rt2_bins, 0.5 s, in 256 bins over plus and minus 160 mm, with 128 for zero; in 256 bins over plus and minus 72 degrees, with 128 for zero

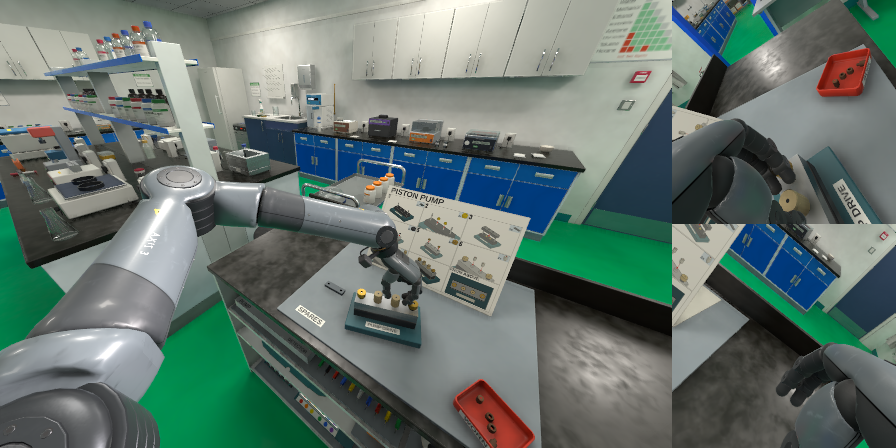R 489 -414 222, 0 1 -100, 97 -22 0, 56, tips 17 11 124, 27 83 125, 6 83 124, -16 83 121. L 562 51 122, -2 9 -100, -19 98 9, 27, tips 17 -25 124, 25 -68 125, 6 -68 125, -13 -40 66. Base. Camera 132 36 583, 78 34 -52, 40 -92 0

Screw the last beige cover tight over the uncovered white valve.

0 128 128 128 128 128 128 107 128 128 128 128 128 128 128 128 128 128 128 128 128 127 128 128 129 199 183 128 128 128 128 128 128 128 128 128 128 128 128 128 128 128
